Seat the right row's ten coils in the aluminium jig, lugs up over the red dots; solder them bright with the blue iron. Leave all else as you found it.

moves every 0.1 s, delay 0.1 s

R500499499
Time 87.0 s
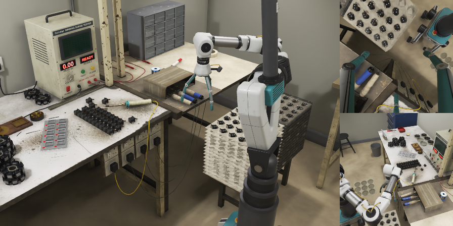C531 R537737686500600500445500417175t500404700i583548700m417548700e622675710

Rt500512505i495498503m505497503
Rt500556515i474488510m524486510
Rt500601509i444473514m554468514
Rt500626483i434468510m563463510
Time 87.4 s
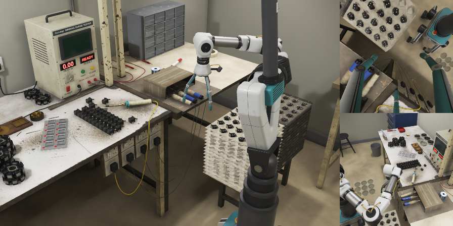C531 R537737686500600500445500417126t500446713i566540707m433538707e622675710

Rt500608462i444472502m554468502
hold
Rt500520486i491496499m507495500
Rt500501499i499499499m501500499
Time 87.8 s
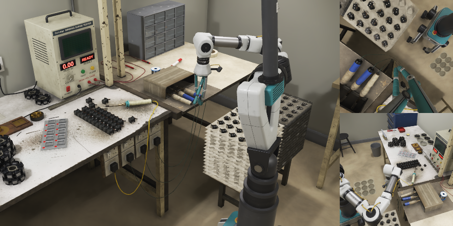C531 R537737686500600500445500417046t500573678i502509713m494501713e622675710

Rt500483511i495494489m504499490
Rt500454520i505497464m499503464
Rt500438518i511500441m496506443
Ri513501452m487512450
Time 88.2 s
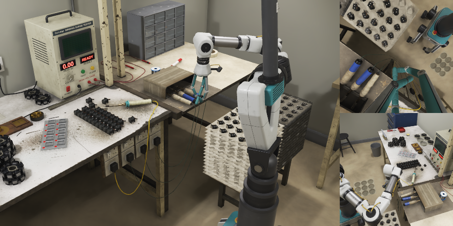C531 R537737686500600500445500417020t500539695i501506688m500496685e622675710

Rt500475504
Rt500490501i505504494
Rt500493500i502501494m498502497
hold
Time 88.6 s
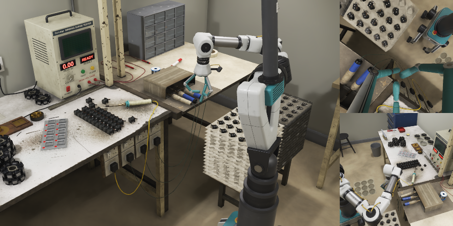C531 R537737686500600500445500417012t500507698i514508651m487507647e622675710

Rt500495501
Re503491500
Re503485500
Re503482500
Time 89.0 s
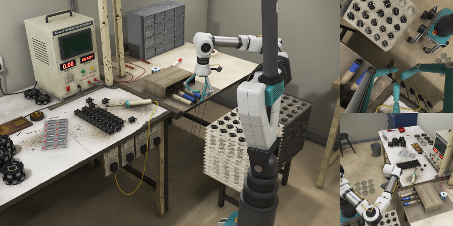C531 R537737686500600500445500417008t500500700i514508646m486508646e622675710

Re503483500
Re503484500
Re504484500
R499498498499500501500
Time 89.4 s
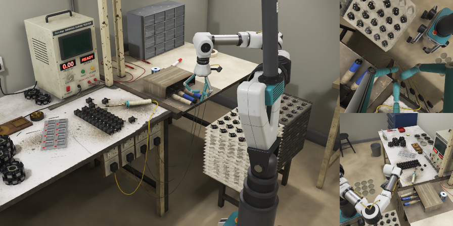C531 R537737686500600500445500417008t500500700i514508646m486508646e622669710

R495499496498501504500
R488501494495502508500
R481503492492504513500
R476503490489505516500
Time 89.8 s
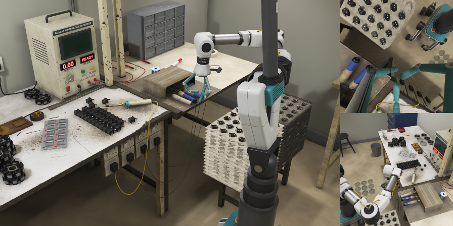C531 R534737685495600496444494418008t500500700i514508646m486508646e623666710

R473503489488506518500
R471502489488506519500
R470503488488506519500
R471503488487507520500
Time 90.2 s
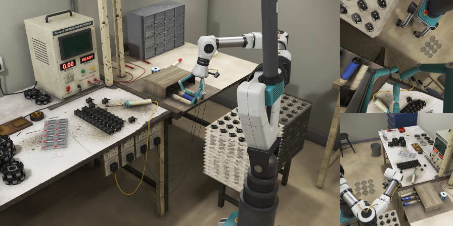C531 R523738681474595484442471424008t500500700i514508646m486508646e629669709

R471502487487507520500
R472501487487508520500
R471501486488508519500
R472501486488508519500
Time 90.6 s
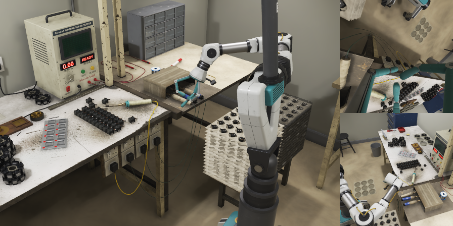C531 R512739676451583474445447435008t500500700i514508646m486508646e634671707

R472501485488509519500
R473501485489509519500e507505498
R474500484489510519500e504508498
R474499484490511519500e502509499
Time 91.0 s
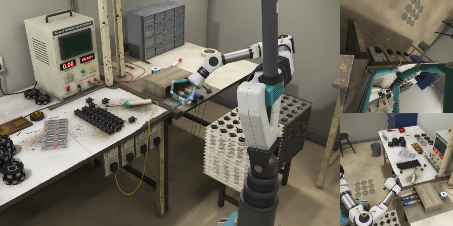C531 R501738671432567469453428449008t500500700i514508646m486508646e637674706

R475499482489512519500
R476499481490512519500
R476499481490513518500
R477498481491515517500
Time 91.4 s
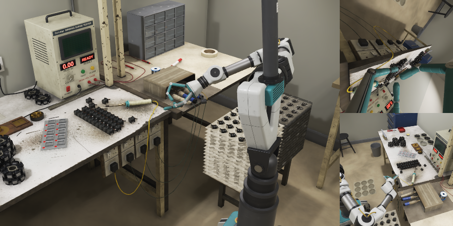C531 R491737666416546472464414464008t500500700i514508646m486508646e636678706

R478497479491516516500e484530499
R478496477491517516500e478530500
R480496476491517515500
R482498477491518514500
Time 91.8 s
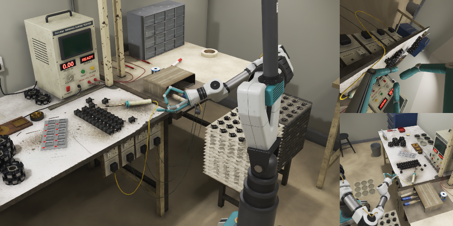C531 R483736661405527485476405479008t500500700i514508646m486508646e631687706

R484501478492519513500
R486506478492520511500
R487511478493521509500
R489518479493522505500
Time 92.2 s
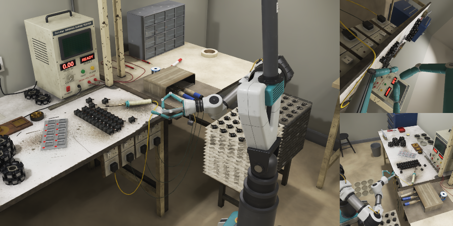C531 R477737655401513504487401493008t500500700i514508646m486508646e619701704

R491527480494523502500e458557470
R493535481494524499500e459557464
R494541481495524497500e460556458
R495544483495524496500e464553453
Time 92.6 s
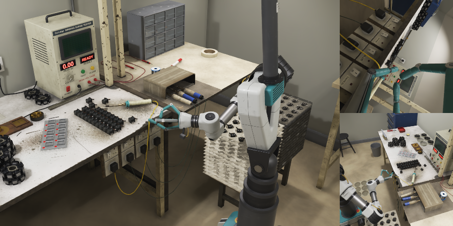C531 R474746651405512529489401504008t500500700i514508646m486508646e605721695

R495545485496523494500e466548450
R495544487497522493500e469542449
R494542488497521492500e471537449
R494537490497519493500e475529454
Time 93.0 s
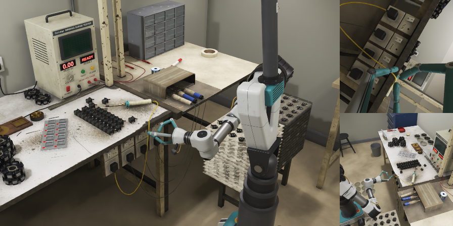C531 R473762647417519553485402512008t500500700i514508646m486508646e592738678

R495529493498515494500e480521463
R497519496499511496500e487512475
Re493506488
R500503498
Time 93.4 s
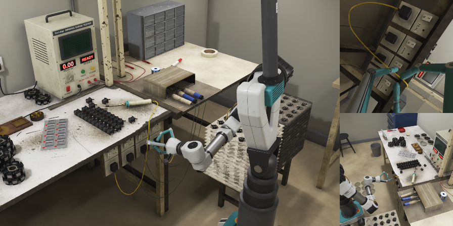C531 R472773646429526565481403517008t500500700i514508646m486508646e585747664

hold
hold
R500498499
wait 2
R500498499
R500497499
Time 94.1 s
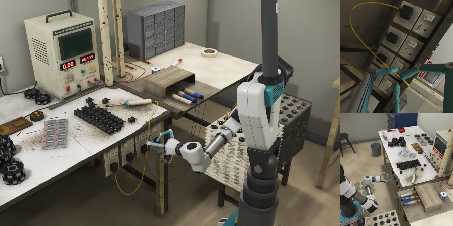C531 R472773646430526566481403518008t500500700i514508646m486508646e584747663

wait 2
R500499499
hold
R499499499
R493497505
R485494513
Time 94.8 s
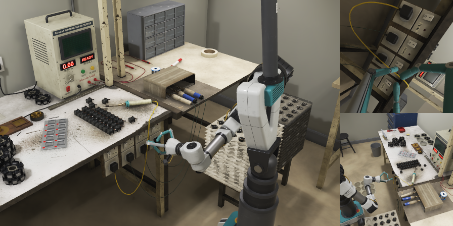C531 R472773646430526566481403518008t500500700i514508646m486508646e584747663

R479493519
R478494520e491490510
R482495517
R485496513
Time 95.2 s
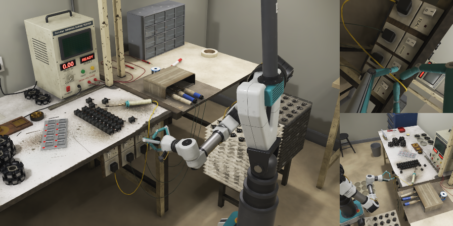C531 R466771651430526566481403518008t500500700i514508646m486508646e582746665

R489498510
R491499508
R493499506
R496499503
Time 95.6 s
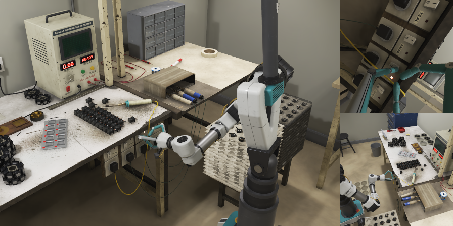C531 R462771655430526566481403518009t500502699i514508646m486508646e580744666

R504499496
R514498486t500497502e505504498
R526493471e508508493
R534485458e508511487
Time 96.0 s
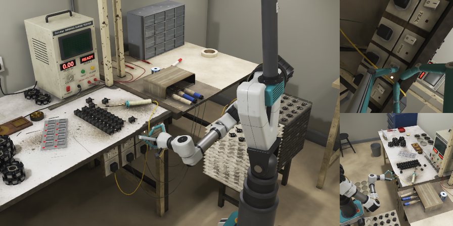C531 R463771654430526566481404518008t500500700i514508646m486508646e580744666

R535477452t500501500e505512482
R531474453e501512479
R525477461e499510481
R518482471e502511481
